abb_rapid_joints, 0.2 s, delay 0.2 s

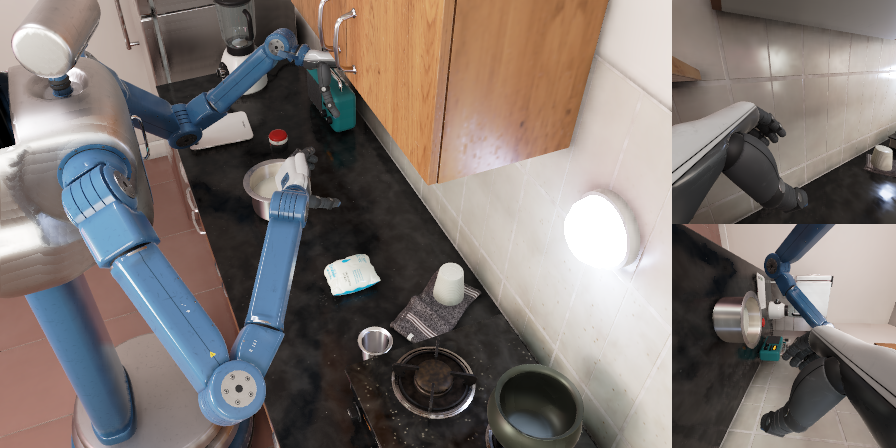R joints 25 55 -36 136 -114 37 118, 597 -86 233, 75 33 -57, -26 95 19, 109, tips 22 2 177, 30 135 178, 6 131 178, -18 132 173, -40 138 150. L joints 30 25 -8 109 57 -65 19, 798 156 298, 21 -64 -74, -90 16 -40, 108, tips 22 -2 177, 30 -132 178, 6 -131 178, -18 -132 173, -40 -138 150. Torso joints 444. Camera 183 -1382 1406, 24 68 -70, 93 -36 -3
T_ROB_R: MoveAbsJ [24.8,55.2,-36.3,135.5,-113.6,37.2,118.1], vmax, fine, tool0;
T_ROB_R: g_MoveTo 109.2;
T_ROB_R: Set_thumb [21.6,2.4,176.6];
T_ROB_R: Set_index [29.6,134.8,178.3];
T_ROB_R: Set_middle [5.8,130.9,177.9];
T_ROB_R: Set_ring [-17.6,132.0,172.6];
T_ROB_R: Set_little [-39.8,138.4,150.4];
T_ROB_L: MoveAbsJ [29.9,25.3,-8.1,109.1,56.9,-65.4,19.3], vmax, fine, tool0;
T_ROB_L: g_MoveTo 108.2;
T_ROB_L: Set_thumb [21.7,-2.1,176.7];
T_ROB_L: Set_index [29.7,-132.5,178.3];
T_ROB_L: Set_middle [5.7,-130.8,177.8];
T_ROB_L: Set_ring [-17.7,-132.1,172.6];
T_ROB_L: Set_little [-39.9,-138.4,150.4];
Set_torso [444.3];

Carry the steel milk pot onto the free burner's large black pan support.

T_ROB_R: MoveAbsJ [19.9,54.4,-36.6,135.4,-115.4,30.5,114.2], vmax, fine, tool0;
T_ROB_R: g_MoveTo 78.2;
T_ROB_R: Set_thumb [21.6,19.1,176.7];
T_ROB_R: Set_index [29.5,119.1,178.3];
T_ROB_R: Set_middle [5.8,113.3,177.9];
T_ROB_R: Set_ring [-17.6,114.5,172.6];
T_ROB_R: Set_little [-39.1,128.0,154.5];
T_ROB_L: MoveAbsJ [23.2,29.5,-7.4,116.5,54.8,-59.7,10.0], vmax, fine, tool0;
T_ROB_L: g_MoveTo 76.6;
T_ROB_L: Set_thumb [21.7,-19.3,176.8];
T_ROB_L: Set_index [29.6,-115.9,178.4];
T_ROB_L: Set_middle [5.8,-113.2,177.9];
T_ROB_L: Set_ring [-17.7,-113.7,172.6];
T_ROB_L: Set_little [-39.3,-127.7,155.0];
